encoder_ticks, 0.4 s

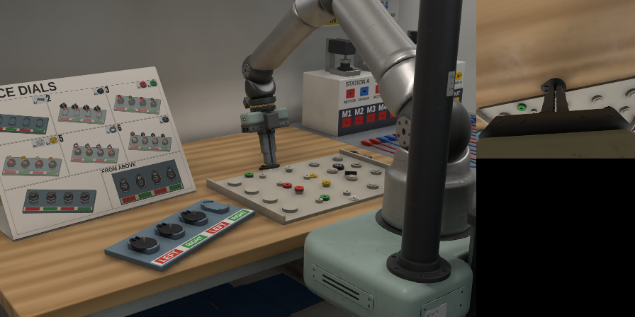R joints 19 53 14 76 -14 65 7, 605 -119 26, -23 0 -97, -15 -99 3, 4. Torso joints 508. Base. Camera -608 863 507, 77 -56 -29, -59 -81 0
2265,2654,2203,2917,1886,2792,2125,4,508,0,0,2048

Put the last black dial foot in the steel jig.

2256,2605,2205,2947,1900,2806,2150,0,508,0,0,2048
